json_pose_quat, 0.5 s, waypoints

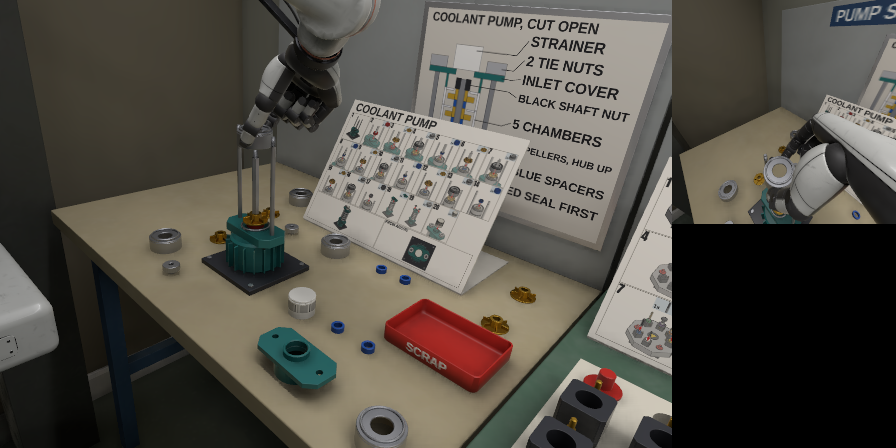R 534 -84 261, -27 47 -84, 87 49 0, 34, tips 21 28 176, 21 103 178, 9 64 89, -15 60 80, -31 60 72. Base. Camera 46 -711 457, 68 61 -41, 69 -72 7
{"arm": {"position": [0.534, -0.084, 0.261], "rotation": [0.243, -0.485, -0.828, -0.140], "gripper": 0.034, "thumb": [0.021, 0.028, 0.176], "index": [0.021, 0.103, 0.178], "middle": [0.009, 0.064, 0.089], "ring": [-0.015, 0.060, 0.080], "little": [-0.031, 0.060, 0.072]}, "base": [0.000, 0.000, 0.000]}

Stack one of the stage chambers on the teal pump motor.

{"arm": {"position": [0.535, -0.086, 0.178], "rotation": [0.242, -0.485, -0.829, -0.140], "gripper": 0.018, "thumb": [0.022, 0.044, 0.174], "index": [0.023, 0.088, 0.175], "ring": [-0.015, 0.061, 0.080], "little": [-0.030, 0.060, 0.072]}}
